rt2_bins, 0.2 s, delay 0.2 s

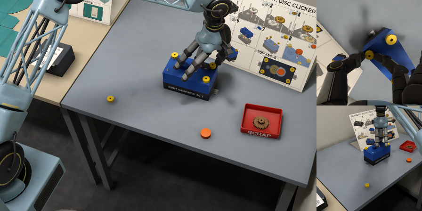R 749 -382 118, 1 0 -100, -73 68 0, 20, tips 0 -22 177, 30 126 156, 0 21 177, -30 126 156. Base. Camera -259 -683 1291, 52 28 -80, 39 -92 -6

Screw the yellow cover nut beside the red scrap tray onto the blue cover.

0 128 128 128 128 128 171 217 128 127 128 128 128 128 128 129 128 128 128 128 128 128 128
